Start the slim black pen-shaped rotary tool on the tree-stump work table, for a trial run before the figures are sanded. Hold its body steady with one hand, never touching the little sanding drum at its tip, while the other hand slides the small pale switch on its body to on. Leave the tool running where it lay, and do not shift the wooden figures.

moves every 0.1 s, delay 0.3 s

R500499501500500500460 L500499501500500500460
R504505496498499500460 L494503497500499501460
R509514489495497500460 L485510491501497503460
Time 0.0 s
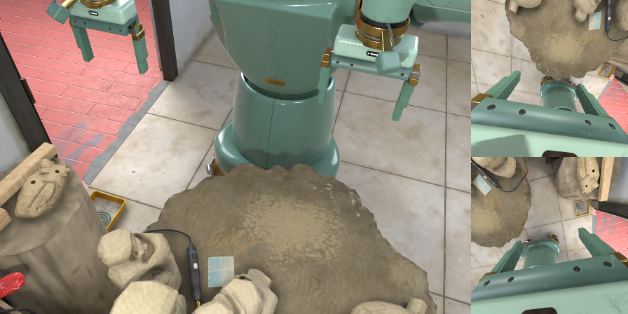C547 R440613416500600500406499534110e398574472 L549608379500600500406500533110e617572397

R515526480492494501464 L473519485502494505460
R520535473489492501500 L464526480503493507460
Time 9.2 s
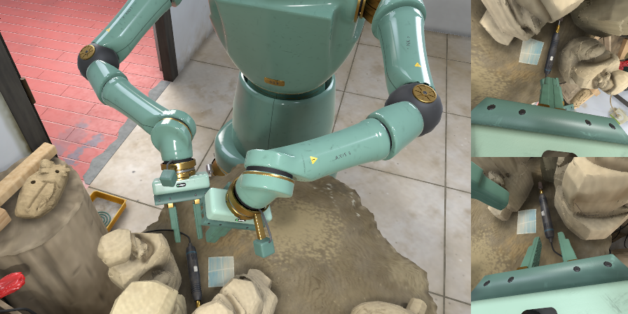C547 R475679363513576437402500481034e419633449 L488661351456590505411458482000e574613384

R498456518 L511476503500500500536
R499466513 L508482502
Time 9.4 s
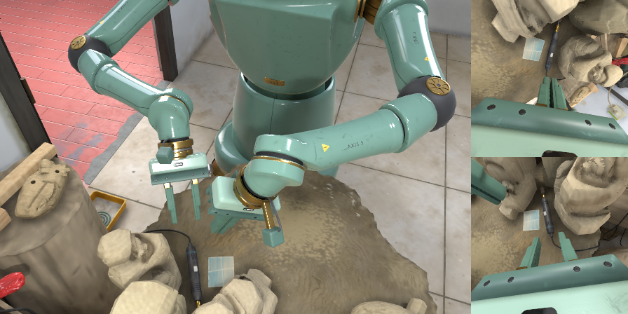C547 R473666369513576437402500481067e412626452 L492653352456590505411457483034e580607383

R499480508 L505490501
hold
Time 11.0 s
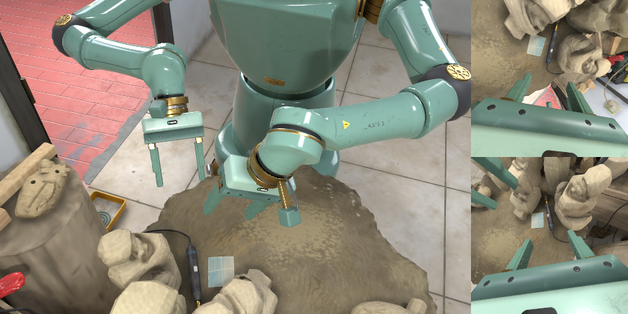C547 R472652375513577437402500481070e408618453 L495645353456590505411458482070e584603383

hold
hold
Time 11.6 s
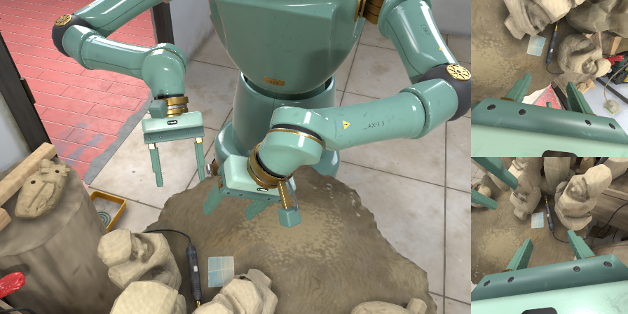C547 R472652375513577437402500481070e408618453 L495645353456590505411458483070e584603383

hold
hold
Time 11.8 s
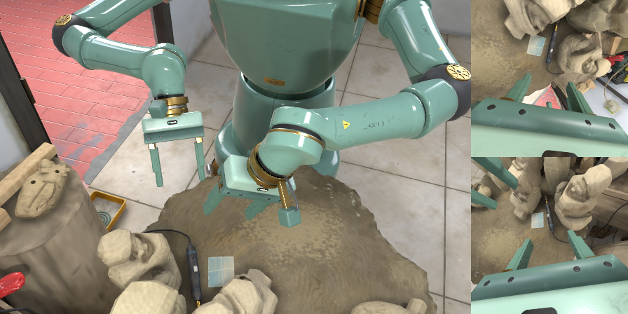C547 R472652375513577437402500481070e408618453 L495645353456590505411458482070e584603383

done
